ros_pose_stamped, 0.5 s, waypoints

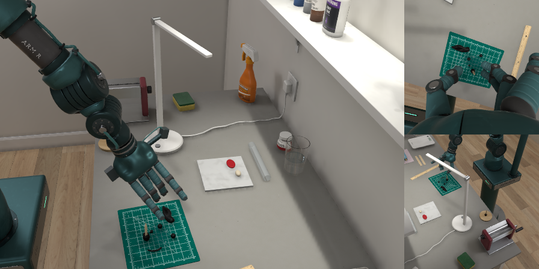R 451 -14 147, 38 6 -92, 41 -90 11, 37, tips 0 -28 144, 35 102 129, 12 27 146, -12 27 146, -35 102 129. Camera 417 -812 852, 16 81 -56, 98 -18 2
pose: {position: {x: 0.4507, y: -0.0144, z: 0.1468}, orientation: {x: 0.956, y: 0.218, z: 0.194, w: 0.014}}
gripper: {position: 0.0369}
thumb: {thumb_x: 0.0000, thumb_y: -0.0280, thumb_z: 0.1442}
index: {index_x: 0.0345, index_y: 0.1024, index_z: 0.1290}
middle: {middle_x: 0.0115, middle_y: 0.0270, middle_z: 0.1461}
ring: {ring_x: -0.0115, ring_y: 0.0272, ring_z: 0.1465}
little: {little_x: -0.0345, little_y: 0.1024, little_z: 0.1290}

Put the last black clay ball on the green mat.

pose: {position: {x: 0.4466, y: -0.0150, z: 0.1741}, orientation: {x: 0.956, y: 0.218, z: 0.194, w: 0.014}}
gripper: {position: 0.0810}
thumb: {thumb_x: 0.0000, thumb_y: -0.0518, thumb_z: 0.1444}
index: {index_x: 0.0345, index_y: 0.1025, index_z: 0.1289}
middle: {middle_x: 0.0115, middle_y: 0.0498, middle_z: 0.1462}
ring: {ring_x: -0.0115, ring_y: 0.0489, ring_z: 0.1466}
little: {little_x: -0.0345, little_y: 0.1025, little_z: 0.1289}
